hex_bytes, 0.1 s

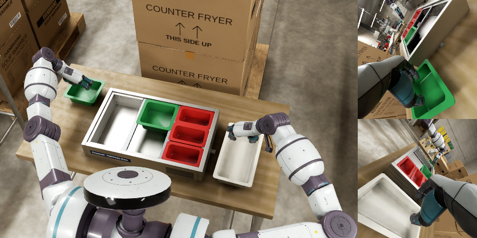R 257 1491 1066, 10 95 31, -95 -1 31, 53, tips 21 21 153, 30 95 155, 6 95 154. L -534 1578 1478, 11 93 35, -96 0 30, 54, tips 21 -21 153, 30 -95 154, 6 -95 154. Base. Camera 1678, -1 78 62, 100 2 0

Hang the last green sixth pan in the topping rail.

8008008008008008008C58008008008008008008008008008257F787D8008008008C5800800800800800800800800800800800800
